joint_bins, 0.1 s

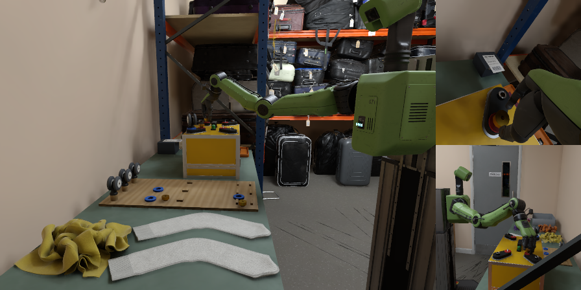R joints 70 51 46 -89 28, 523 -695 241, 1 1 -100, 31 -95 -1, 19, tips 11 21 124, 15 67 125, 6 44 74, -10 40 65. Torso joints 636. Base. Camera 704 724 391, -16 -97 -20, -99 17 0

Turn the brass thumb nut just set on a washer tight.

132 127 121 133 126 42 128 128 128 128 128 128 128 128 128 128 128 128 128 128 128 128
